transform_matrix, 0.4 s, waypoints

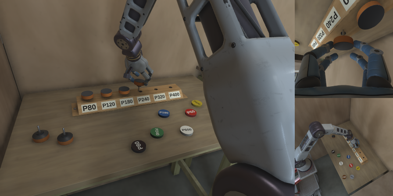R 956 -81 111, 39 -37 -84, 72 69 2, 46, tips 18 -31 147, 18 30 147, -18 24 146, -18 -24 146. Camera 223 207 465, 79 -35 -50, -38 -92 6
matrix: -0.576 0.719 0.387 0.956 0.616 0.694 -0.372 -0.081 -0.537 0.024 -0.843 0.111; gripper: 0.046; thumb: 0.018 -0.031 0.147; index: 0.018 0.030 0.147; middle: -0.018 0.024 0.146; ring: -0.018 -0.024 0.146

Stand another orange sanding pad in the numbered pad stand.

matrix: -0.538 0.706 0.461 0.968 0.536 0.709 -0.459 -0.092 -0.651 0.000 -0.759 0.112; gripper: 0.030; thumb: 0.018 -0.024 0.145; index: 0.017 0.020 0.144; middle: -0.018 0.020 0.145; ring: -0.018 -0.020 0.145
